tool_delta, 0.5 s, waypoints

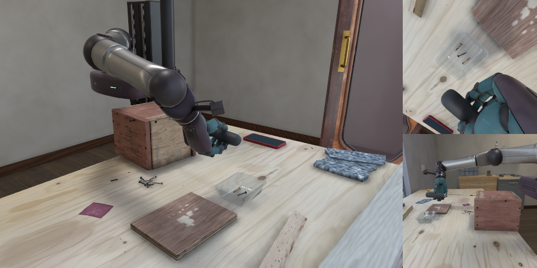R 57 269 767, 60 19 78, -9 98 -16, 22, tips 15 27 124, 23 64 125, 3 65 124, -13 61 121, -28 61 109. Camera 422, 0 32 95, 100 0 0

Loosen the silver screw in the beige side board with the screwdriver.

R500500501488498501485t501535486i498480492m501489495r501498500l500501500
